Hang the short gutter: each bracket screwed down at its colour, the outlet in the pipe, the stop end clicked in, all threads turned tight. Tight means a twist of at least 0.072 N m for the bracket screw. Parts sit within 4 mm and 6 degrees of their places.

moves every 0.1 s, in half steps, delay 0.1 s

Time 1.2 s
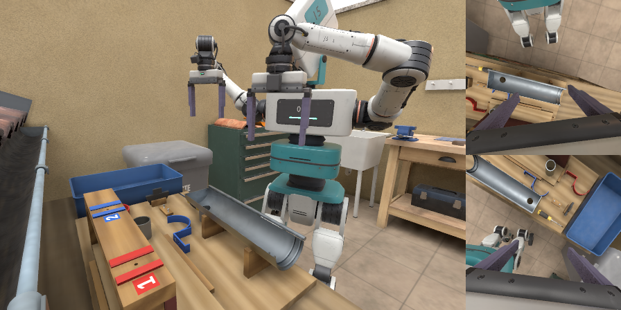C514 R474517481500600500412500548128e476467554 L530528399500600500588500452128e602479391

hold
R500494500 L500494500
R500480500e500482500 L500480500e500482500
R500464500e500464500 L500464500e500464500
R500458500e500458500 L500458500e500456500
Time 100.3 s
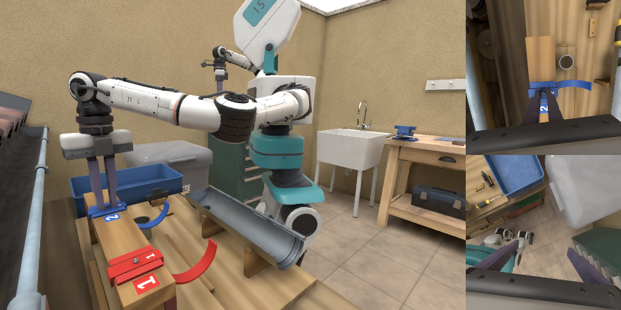C514 R482507571500600500490500600128e543457611 L428562372501600500571500570015e501509366

L500500500500500500500
hold
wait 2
L500500500500550500500
L500500500502600501500
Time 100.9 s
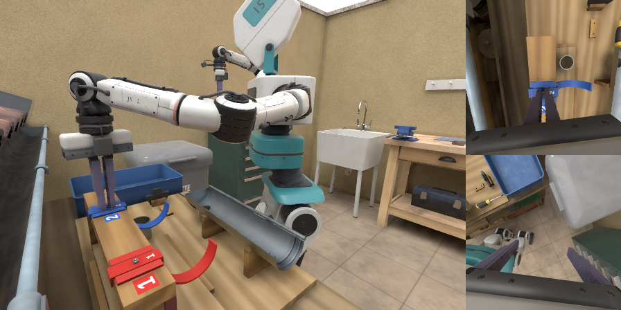C514 R482507571500600500490500600128e543457611 L428562372501600500571500570008e502509366

L500500500502614501500
L500500500500614500500
L500500500500616500500
L500500500500616500500e501492498
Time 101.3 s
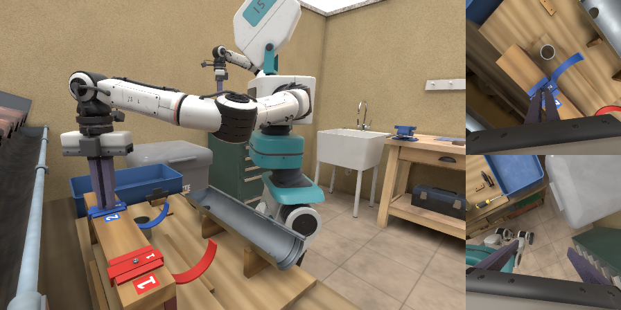C514 R482507571500600500490500600128e543457611 L428562372500600500600500497008e502509366

L500500500500616500500
L500500500500616500500
L500500500500616500500
L500500500500616500500e501492498
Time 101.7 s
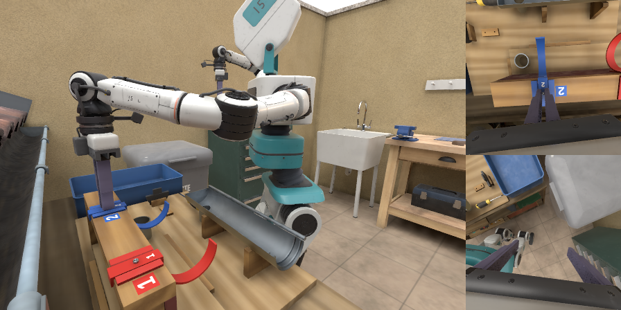C514 R482507571500600500490500600128e543457611 L428562372500600500560500420008e502508366

L500500500500616500500
L500500500500616500500
L500500500501616498500
L500500500501616498500
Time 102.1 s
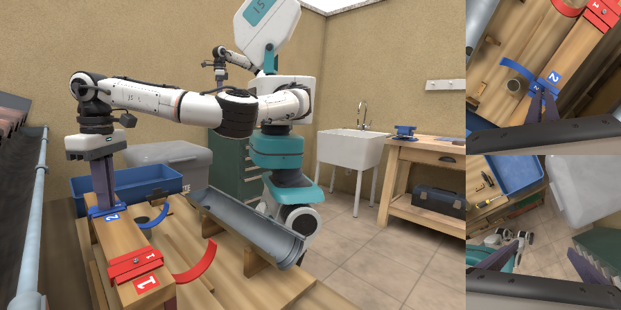C514 R482507571500600500490500600128e543456611 L428562372500600500475500403008e502507365

L500500500500616500500e501492498
L500500500502616501500
L500500500502616501500
L500500500500616500500
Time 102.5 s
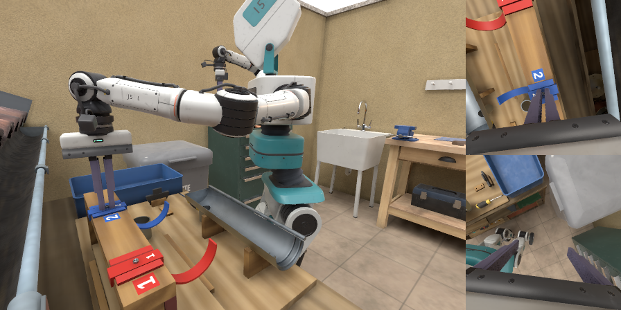C514 R482507571500600500490500600128e543457611 L428562372500600500405501469008e502506365

L500500500500616500500
L500500500500616500500e498492499
L500500500502616501500
L500500500502616501500
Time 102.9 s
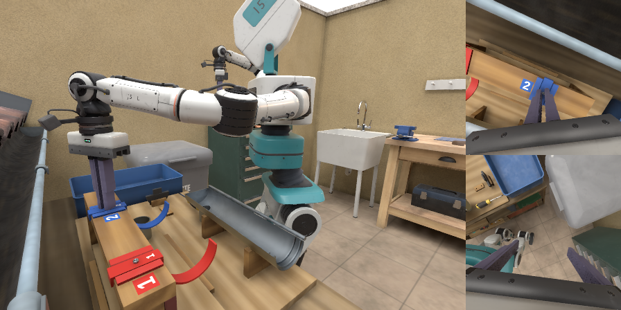C514 R482507571500600500490500600128e543457611 L428562372501600500411501545008e502506365

L500500500500616500500
L500500500500608500507
L500500500500566500500e505492498
L500500500500522500500
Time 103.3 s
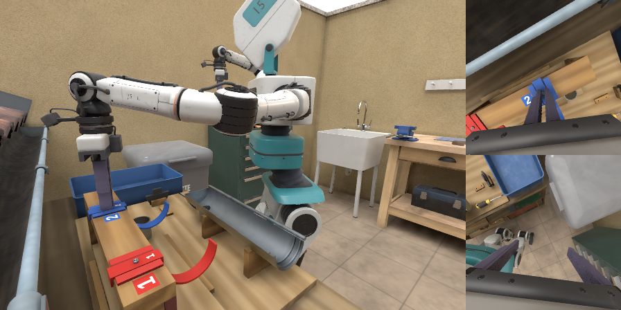C514 R482507571500600500490500600128e543456611 L428562372501600500482500598008e502505365

L500500500500504500500
hold
hold
L500500500500450500500
